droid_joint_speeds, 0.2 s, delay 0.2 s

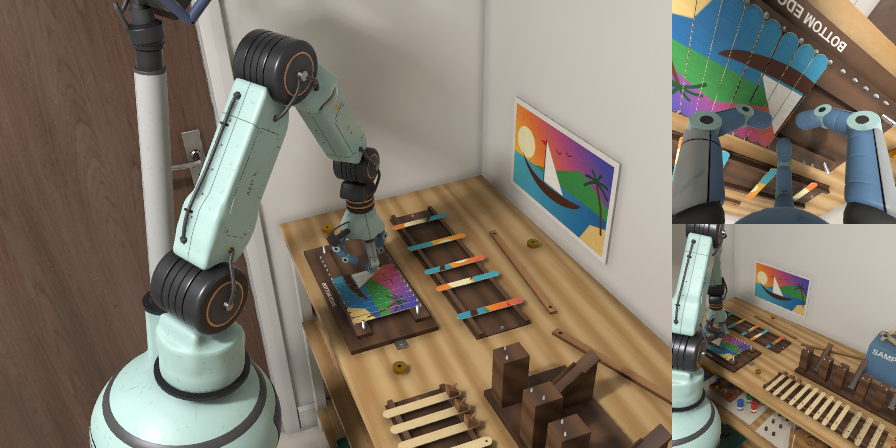R joints -36 21 120 -12 31 -46, 312 243 825, 0 0 -100, -2 100 0, 30, tips 0 -23 132, 20 12 132, -20 12 132. Torso joints 201. Base. Camera -3 -901 1691, 19 82 -54, 95 -28 -10

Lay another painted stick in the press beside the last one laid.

[0.53, 0.09, -0.27, 0.22, 0.13, -0.70, 0.78, 0.000, 0.000, 0.000, 0.000, 0.000, 0.000, 0.000, 0.000, 0.000, 0.000, 0.000, 0.000, 0.00]
